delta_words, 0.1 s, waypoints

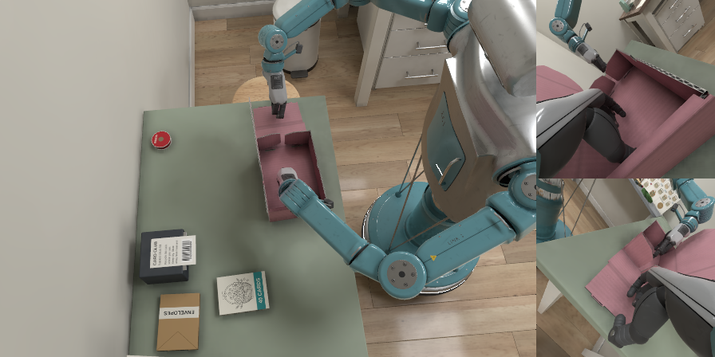R -23 1127 814, -14 99 8, 15 11 -98, 24, tips 17 20 106, 17 74 107, 6 43 75. L 1 1126 518, -15 99 -2, 16 0 -99, 48, tips 13 -4 124, 14 -89 125, 6 -44 73. Base. Camera 1143, -4 89 45, 100 4 0

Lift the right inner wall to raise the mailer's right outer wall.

R left 2 down 8 away 5 tipaway 2 close 1t500500500i500500501m500500500 L right 2 down 16 near 4 tipaway 1 open 2t502501501i501499500m500500500 B500500500
